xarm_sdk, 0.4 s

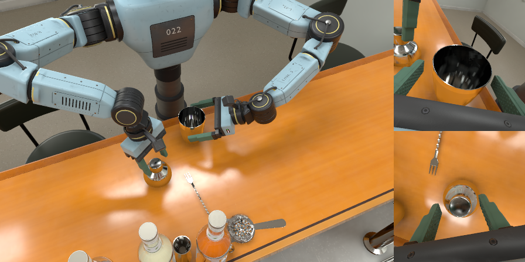R 427 -177 1080, 21 14 -97, 54 -84 0, 62. L 341 -28 1083, -39 -84 -37, -91 42 0, 110. Camera 863 -238 1841, -53 22 -82, 38 93 1
right.set_servo_cartesian([426.7, -177.3, 1080.2, -179.9, -14.8, 32.9])
right.set_gripper_position(476)
left.set_servo_cartesian([340.8, -27.6, 1083.2, -179.6, -68.2, -115.4])
left.set_gripper_position(850)

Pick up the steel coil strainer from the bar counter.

right.set_servo_cartesian([470.4, -147.6, 1109.3, -181.3, -17.0, 18.8])
left.set_servo_cartesian([361.1, 15.4, 1153.2, -179.5, -68.2, -115.4])
